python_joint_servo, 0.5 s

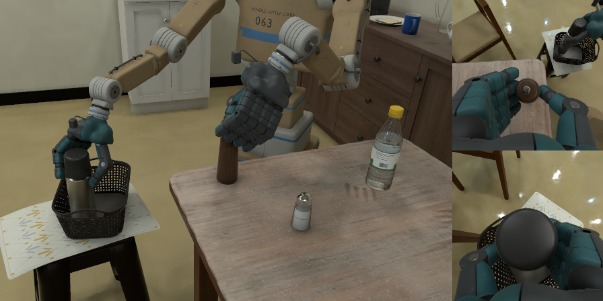R joints 54 19 34 20 -51 84, 818 -324 655, 54 0 -84, 5 -100 3, 63, tips 0 -48 180, 43 41 183, 14 41 183, -14 41 183, -43 41 183. L joints 57 18 74 38 -92 63, 762 139 901, 44 -39 -81, -70 -71 -3, 36, tips 0 34 180, 43 -28 183, 14 -28 184, -14 -28 183, -43 -28 183. Torso joints 390. Camera 1611 524 1369, -79 -37 -49, -45 89 4
right.servo_j([0.935, 0.328, 0.596, 0.345, -0.898, 1.462])
right.gripper.move(0.063)
right.move_thumb(0.000, -0.048, 0.180)
right.move_index(0.043, 0.041, 0.183)
right.move_middle(0.014, 0.041, 0.183)
right.move_ring(-0.014, 0.041, 0.183)
right.move_little(-0.043, 0.041, 0.183)
left.servo_j([0.986, 0.321, 1.288, 0.669, -1.603, 1.104])
left.gripper.move(0.036)
left.move_thumb(0.000, 0.034, 0.180)
left.move_index(0.043, -0.028, 0.183)
left.move_middle(0.014, -0.028, 0.184)
left.move_ring(-0.014, -0.028, 0.183)
left.move_little(-0.043, -0.028, 0.183)
torso.move(0.390)

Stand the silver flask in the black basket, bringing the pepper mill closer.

right.servo_j([0.938, 0.329, 0.591, 0.348, -0.896, 1.460])
right.gripper.move(0.048)
right.move_thumb(0.000, -0.025, 0.175)
right.move_index(0.043, 0.030, 0.182)
right.move_middle(0.014, 0.030, 0.181)
right.move_ring(-0.014, 0.029, 0.181)
right.move_little(-0.043, 0.030, 0.182)
left.servo_j([0.986, 0.320, 1.287, 0.669, -1.601, 1.103])
left.gripper.move(0.022)
left.move_thumb(0.000, 0.012, 0.173)
left.move_index(0.043, -0.019, 0.181)
left.move_middle(0.014, -0.018, 0.181)
left.move_ring(-0.014, -0.018, 0.181)
left.move_little(-0.043, -0.018, 0.181)
